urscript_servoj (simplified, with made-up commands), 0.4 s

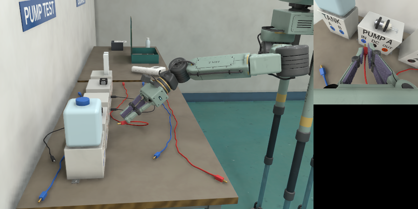R joints -84 99 100 110 139 53 -83, 810 324 93, 72 37 -59, 51 -85 8, 11. Torso joints 568. Base. Camera 700 1271 512, 1 -93 -36, -100 -2 2
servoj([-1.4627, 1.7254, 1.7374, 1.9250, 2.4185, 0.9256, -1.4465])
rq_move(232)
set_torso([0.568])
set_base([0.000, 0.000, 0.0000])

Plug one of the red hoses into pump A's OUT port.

servoj([-1.5060, 1.7557, 1.7653, 1.9692, 2.3502, 0.6992, -1.2031])
rq_move(255)
set_torso([0.569])
